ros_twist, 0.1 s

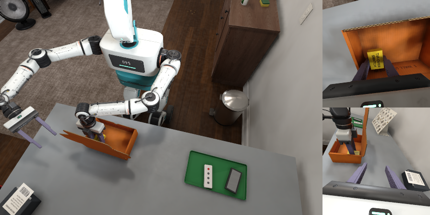R 644 -237 157, 30 78 -55, 95 -25 17, 70. L 554 -52 34, 21 0 -98, 1 100 0, 49. Base. Camera 731 399 934, -46 -17 -87, -29 96 -3

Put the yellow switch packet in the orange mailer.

right_twist: {linear: {x: 0.000, y: 0.000, z: 0.000}, angular: {x: 0.00, y: 0.00, z: 0.00}}
right_gripper: {position: 0.070}
left_twist: {linear: {x: 0.001, y: -0.001, z: -0.042}, angular: {x: 0.00, y: 0.00, z: 0.00}}
left_gripper: {position: 0.064}
cmd_vel: {linear: {x: 0.000, y: 0.000}, angular: {z: 0.00}}
